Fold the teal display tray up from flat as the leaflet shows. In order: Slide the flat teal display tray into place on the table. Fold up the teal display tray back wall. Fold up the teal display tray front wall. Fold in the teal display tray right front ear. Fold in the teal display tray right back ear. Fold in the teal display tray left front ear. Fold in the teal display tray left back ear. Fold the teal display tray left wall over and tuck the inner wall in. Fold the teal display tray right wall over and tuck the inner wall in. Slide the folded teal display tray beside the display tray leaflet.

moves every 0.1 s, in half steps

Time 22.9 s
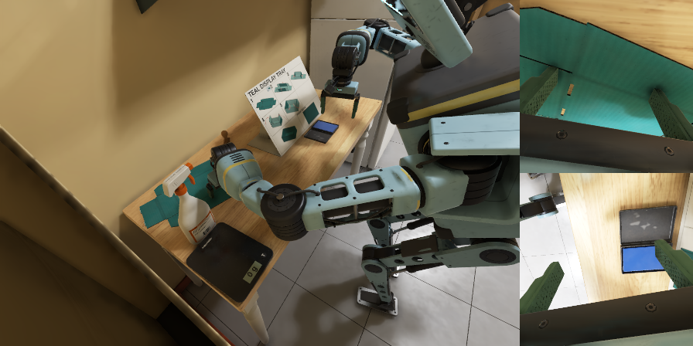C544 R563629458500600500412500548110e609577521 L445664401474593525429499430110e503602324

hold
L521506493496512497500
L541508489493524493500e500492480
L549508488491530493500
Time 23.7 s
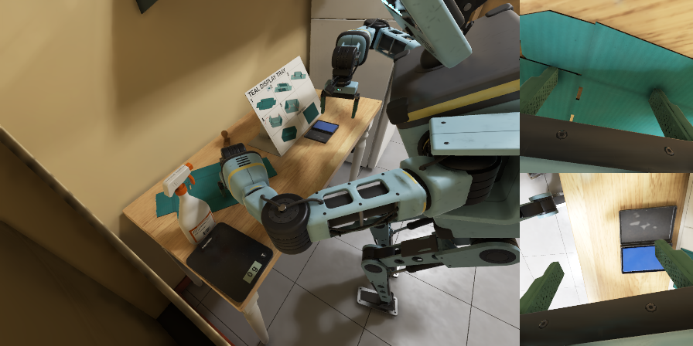C544 R563629458500600500412500548110e609577521 L460664397486596525411499455110e503601316

L552510465490532497500
L555510459490532497500
L557510455488532497500e507490461
L561510454486530498500
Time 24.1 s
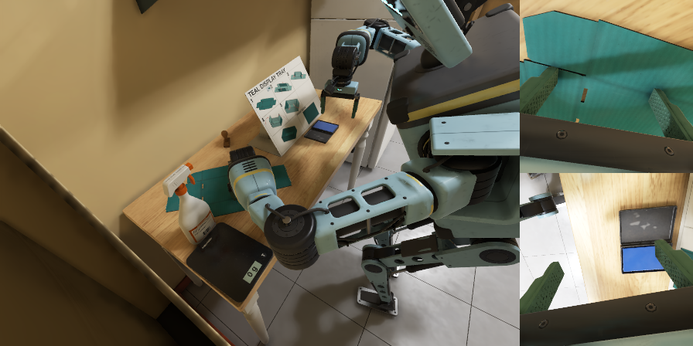C544 R563629458500600500412500548110e609577521 L472664390494597522403499477110e505600308

L559510456488526499500
L539510471492516499500
L514510486494508501500
hold
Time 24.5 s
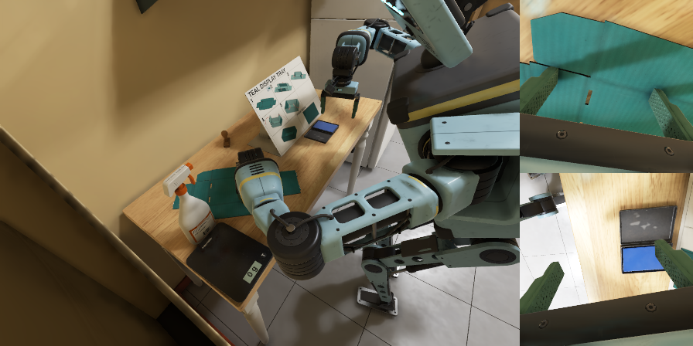C544 R563629458500600500412500548110e609577521 L480664384497598517401499489110e506599303

hold
L520508514
L542508527496500500500
L565508534494500501500
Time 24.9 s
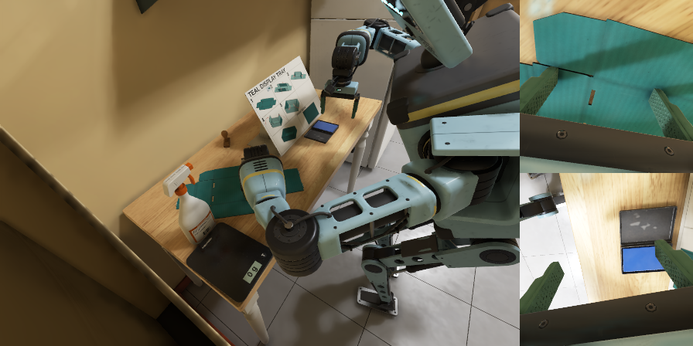C544 R563629458500600500412500548110e609577521 L484664387498599516401499489110e505599305

L582508530492500501500
L595510517492498499500e494500521
L602510508492494501500
L605510505494490501500
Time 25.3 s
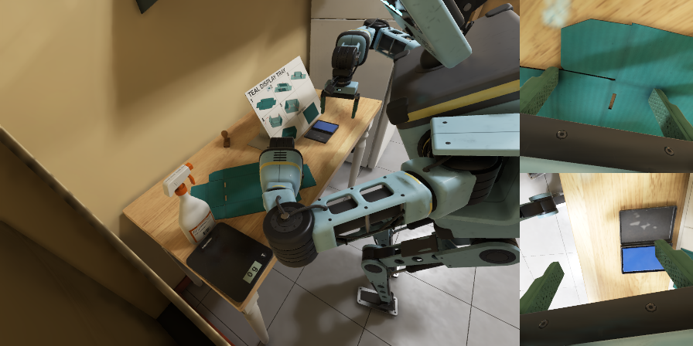C544 R563629458500600500412500548110e609577521 L506664391498599510401499486110e504600309

L597510506498488500500
L561506505500490500500
R495504495 L522500501
R476516467500504498500 L506476499
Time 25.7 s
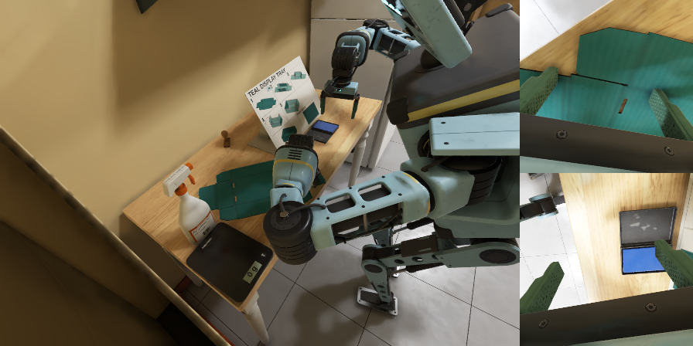C544 R563629457500600500412500548110e608577521 L517664392497599510402499481110e504602311

R456530435498508498500 L494454503500502498500
R446536420498510498500 L455462514500516500500
R446538418498510498500e404512443 L416486522498530502500e494480519
R444538418498510498500e412512436 L399498528497536504500e492480531
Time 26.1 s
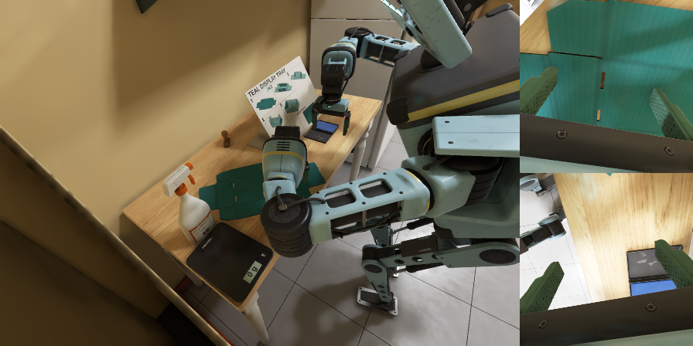C544 R551638439502600499416502554110e588580511 L505657395498600509400498496110e503597313

R444538418498510498500e420518435 L399500530497538504500
R446538418498508498500e427522432 L399500530497538504500
R446538418498508498500 L399500529497536504500
R446538420498510498500 L397498529497536506500
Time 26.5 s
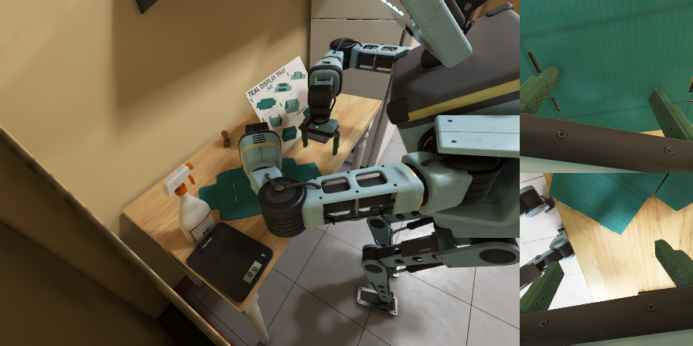C544 R539646422504600498420505560110e571584495 L483658401498600506403496524110e502595322

R446538420498510498500 L397500531499538506500
R446536418498510498500 L399500530499538506500
R446536420498510500500 L401500528497536506500
R453532431498508500500 L413498527497530506500
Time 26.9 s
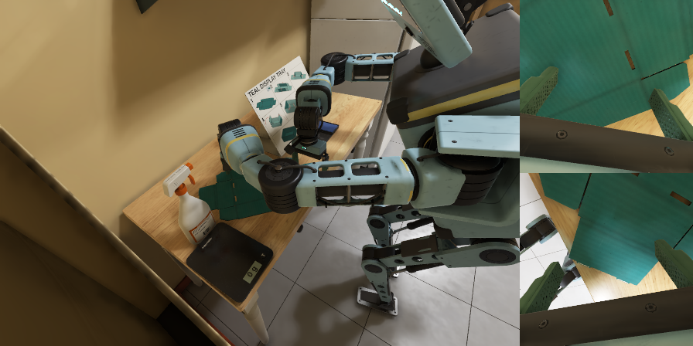C544 R527654404505600496425506566110e561590478 L461658407496600504413495549110e502595337

R459526445498506500500 L426498523499526506500
R466526452498506500500 L436502520499524506500
R478532468 L457516513499514504500
R493538489 L485530506
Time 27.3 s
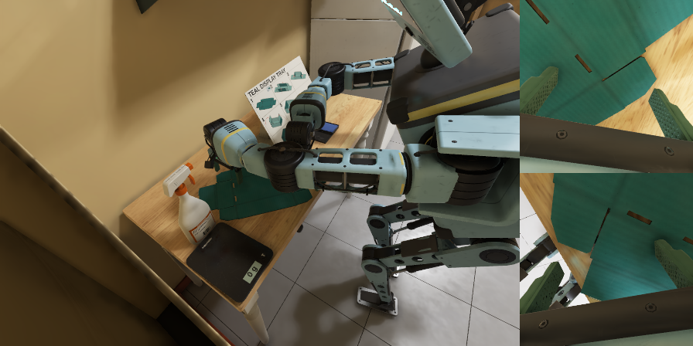C544 R522660396506600495427507568110e557595466 L450660410495600504421494561110e505595352

R498536500 L498534500500500502500
R500528500 L498526500
R500528500 L498518500
hold
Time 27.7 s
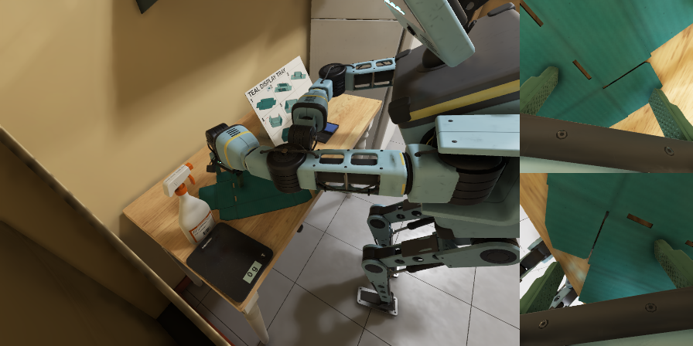C544 R521662396502600497427503568109e557596465 L450664410494600504421493561110e506598354

hold
hold
R502516500
R502508502 L499506504
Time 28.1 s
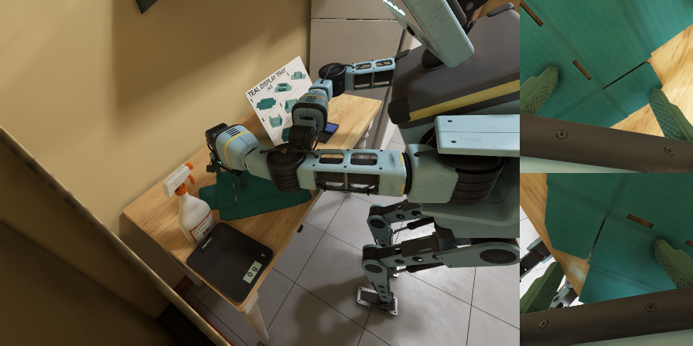C544 R521662396502600498427503568109e556596465 L450664410495600504421494561110e506598354

R516506512 L512506513
R531506524 L529506523e494496487
R556508529 L553508524e490496467
R574508525e518500550 L570508516
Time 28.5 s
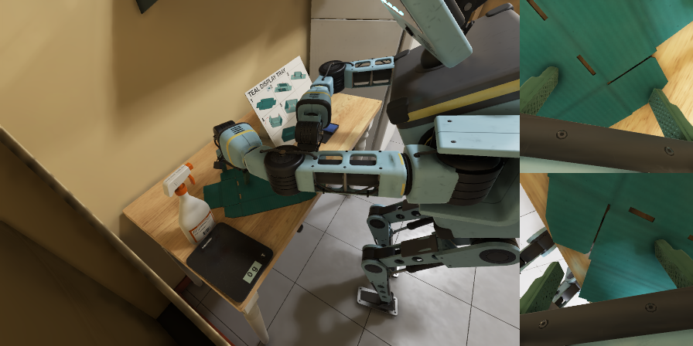C544 R529662400502600496426504567110e558596471 L458664414494600503421494561110e505597351

R581508516e515498540 L580508496
R578508513 L582510480500500500500
R568508516 L575510471
R557508521 L567510470
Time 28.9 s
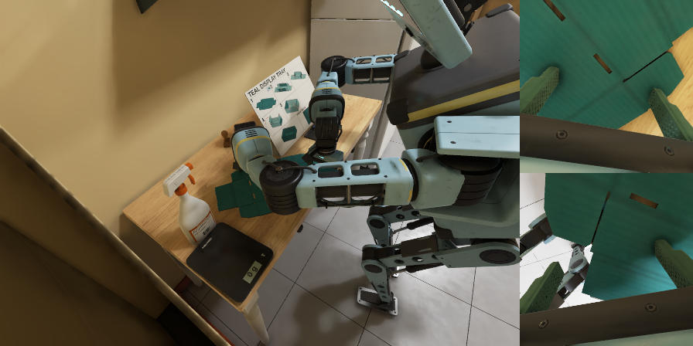C544 R542662402503600496426505567110e561594479 L473663411494600504421493561108e502597338

R544508527 L558512467
R530508531 L552512467
R516508532 L544512468e499498460
R506508535 L539512471
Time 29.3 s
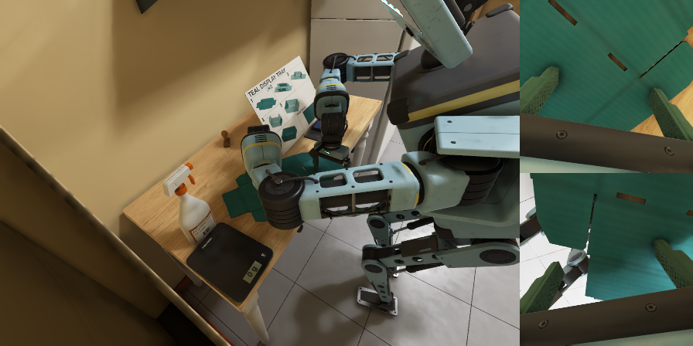C544 R548662408503600495426506567109e565594485 L485663404494600504421493561109e502597328

R498510534 L531512474
R492510531 L526512479
R493510523 L516512486
R496510513
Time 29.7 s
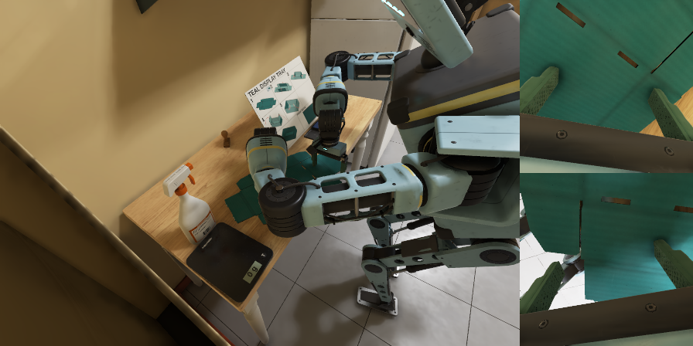C544 R548662413504600495426506567108e567594489 L489663401494600504421493561109e502597323

hold
hold
R499508506 L500484498
R497506506 L494460497
L464464500502508504500
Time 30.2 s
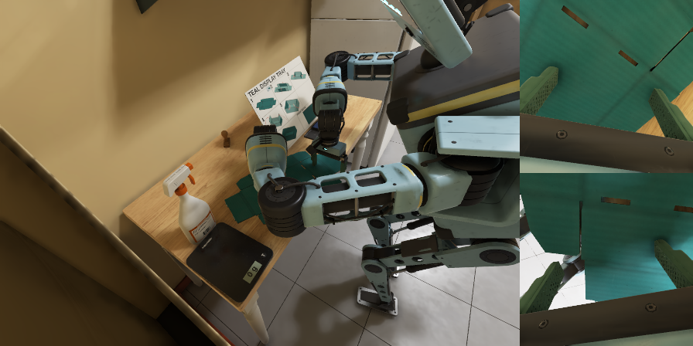C544 R547662413504600495426506567109e567594489 L489659400495600504421493561110e502595323

L434488502502516502500
L420502502502518502500
R500506504 L420502502502518504500e498494516
L420502502502518504500
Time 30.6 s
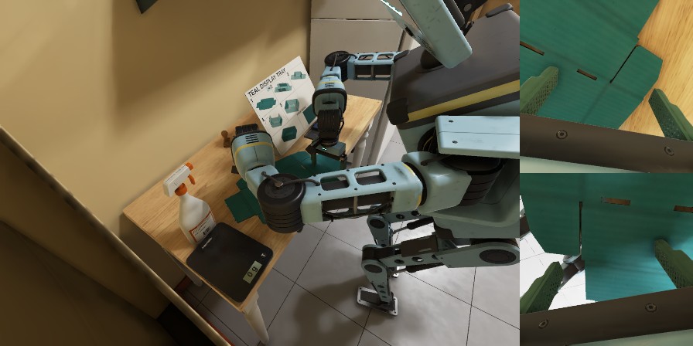C544 R547662413504600495427506568109e567594489 L473658400494600506430491571110e501594325

L426504503502518504500
L456522503502514502500
L486536504502510502500
L502530500
